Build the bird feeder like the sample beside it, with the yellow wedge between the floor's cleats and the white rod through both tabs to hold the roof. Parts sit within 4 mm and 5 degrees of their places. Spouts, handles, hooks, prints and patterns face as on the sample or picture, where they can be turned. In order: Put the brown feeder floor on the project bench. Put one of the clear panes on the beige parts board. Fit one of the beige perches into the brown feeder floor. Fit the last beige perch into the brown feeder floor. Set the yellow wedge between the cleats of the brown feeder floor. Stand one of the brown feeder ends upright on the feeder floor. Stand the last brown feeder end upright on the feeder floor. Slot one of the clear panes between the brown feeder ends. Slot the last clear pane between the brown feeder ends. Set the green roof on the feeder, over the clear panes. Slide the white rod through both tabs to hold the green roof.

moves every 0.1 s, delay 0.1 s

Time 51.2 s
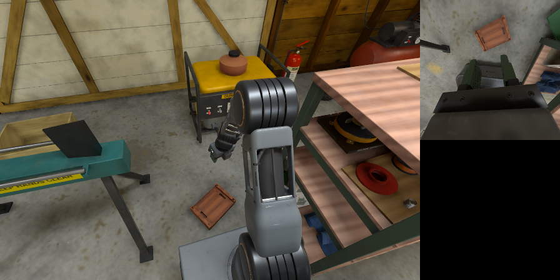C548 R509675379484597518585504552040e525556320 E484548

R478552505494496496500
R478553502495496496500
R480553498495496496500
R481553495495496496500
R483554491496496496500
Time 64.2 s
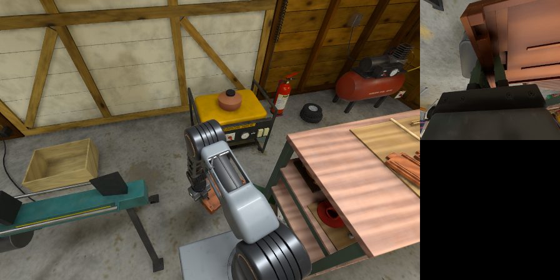C548 R491727357508599492576499565018e499597338 E484548

R506442500500503498500
R506442500500503498500
R506442501501503499500
R506443501501503499500
R506443500500503499500
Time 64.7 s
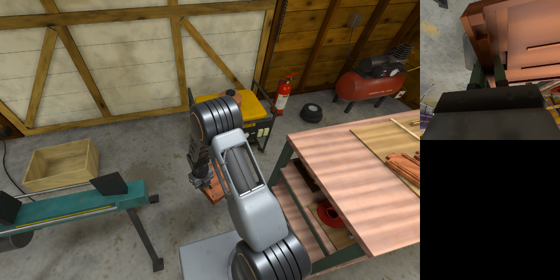C548 R494697357508599491580499560018e505572329 E484548

R507443500500502499500
R508443501501502499500
R512444501501503499500
R517446501501504498500
R524449502501503498500
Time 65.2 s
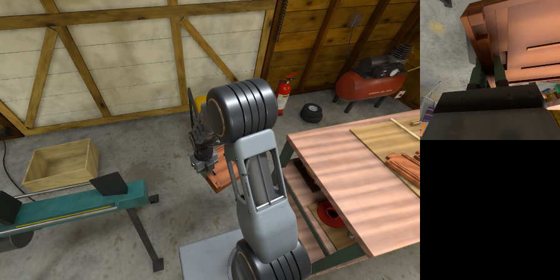C548 R499665356507599491584499555018e518550309 E484548

R531453502500503499500
R539460502500504499500
R546467502501504498500
R550476502501504498500
R554483502501504498500
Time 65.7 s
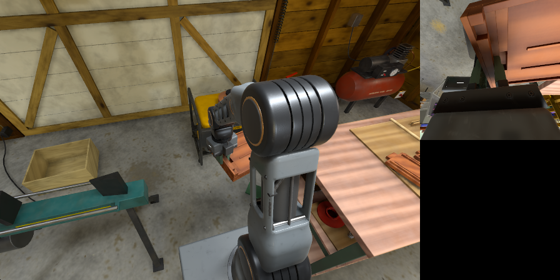C548 R516646357507599490587499550018e527543298 E484548

R557490503501504498500
R557495503501503498500
R557498503500503498500
R558499503501503498500
R558500503501503497500
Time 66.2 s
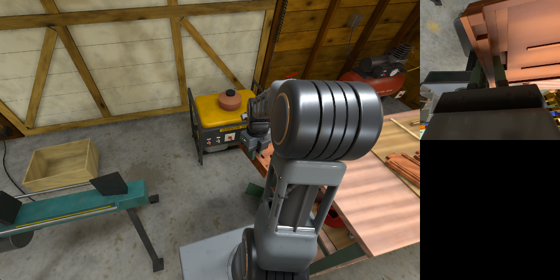C548 R544641357505599489590500544018e535542295 E484548

R558500502501503497500
R558500503501503498500
R558500503501503498500
R559499503500504497500
R558499503500504497500
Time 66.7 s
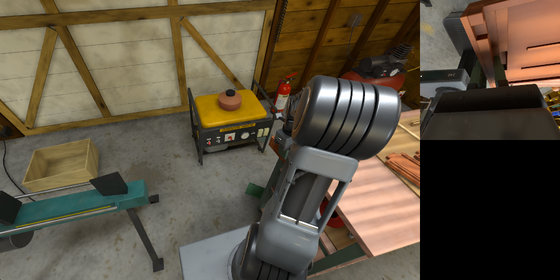C548 R574641358505599489592500538018e545544299 E484548

R558500503501503498500
R558500502501503498500
R555501502501503497500
R549503503501502497500
R539507503501502497500
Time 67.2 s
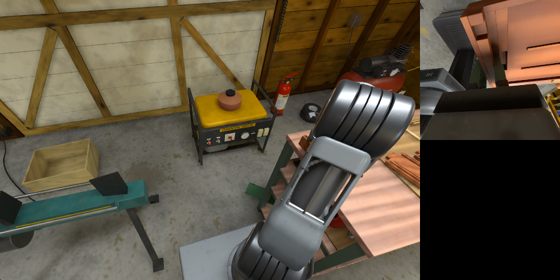C548 R603641358504599488595500532018e558551305 E484548

R529512502
R519518501501501498500
R513522501
R507520501
R503515501
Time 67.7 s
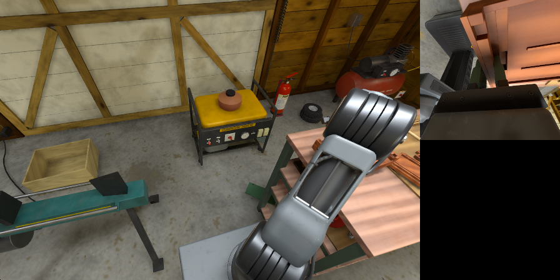C548 R617649359504599489595499530018e567558310 E484548

R500507501
R500501500
hold
R500498500500500498500
hold
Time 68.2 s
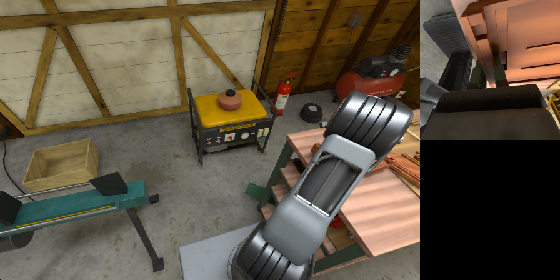C548 R618654359505599489595499530018e568559311 E484548

hold
R501499500
R501501500
R500503500
R500504500500500498500
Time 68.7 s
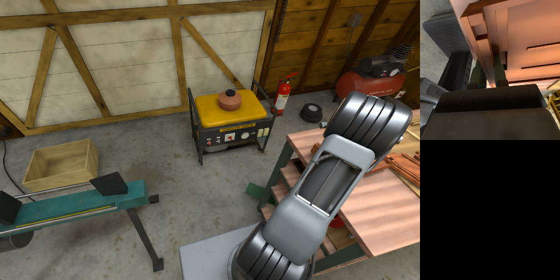C548 R618654359505599488595499530018e569560311 E484548

R500504500
R500504500
R500504500
R500504500
R501504500
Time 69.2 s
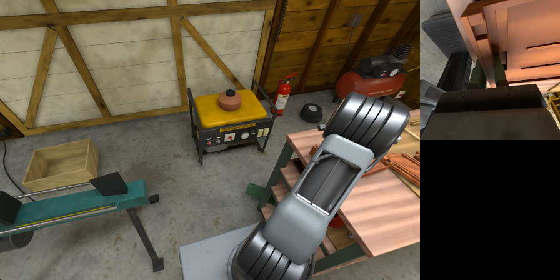C548 R618657359505599488595499530018e569561312 E484548

R501504500
R500503500
R500502500
hold
hold
R500501500499500500512
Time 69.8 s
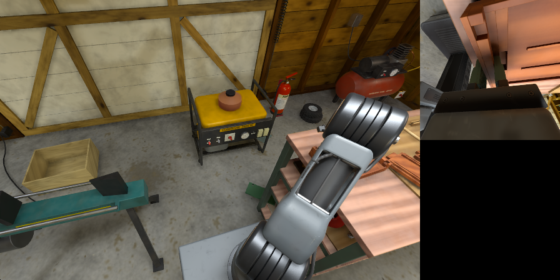C548 R618659359505599488595499530018e570562313 E484548

R501500500
hold
hold
hold
R500500500500500500500
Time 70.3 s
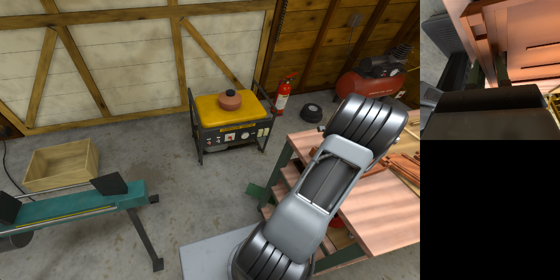C548 R618659359505599488595499530028e570562313 E484548

hold
hold
R500494500
R500486500
R500477500
